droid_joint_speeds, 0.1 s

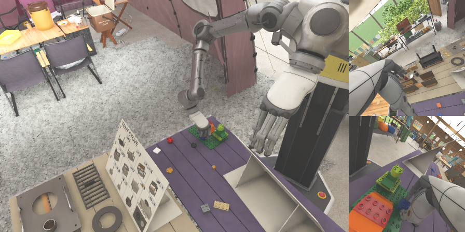R joints -3 69 -40 106 95 -39 -75, 335 -400 40, 0 1 -100, 18 98 1, 15, tips 15 29 134, 16 71 135, 7 49 67, -11 46 60. L joints 91 45 -59 110 66 -97 80, 659 45 623, 0 0 -100, -100 0 0, 104, tips 9 10 133, 25 -112 135, 7 -113 135, -11 -113 131. Torso joints 841. Base. Camera 1090 192 1057, -51 -54 -67, -68 73 -7

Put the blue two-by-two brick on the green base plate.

[0.08, -0.03, -0.02, -0.11, 0.05, -0.12, -0.01, 1.00, 0.000, 0.000, 0.000, 0.000, 0.000, 0.000, 0.000, 0.000, 0.000, 0.000, 0.000, 0.000, 0.00, -0.01, 0.00, -0.01, 0.00, 0.00, 0.00, 0.00, 0.000, 0.000, 0.000, 0.000, 0.000, 0.000, 0.000, 0.000, 0.000, 0.000, 0.000, 0.000, 0.000, 0.000, 0.000, 0.00]
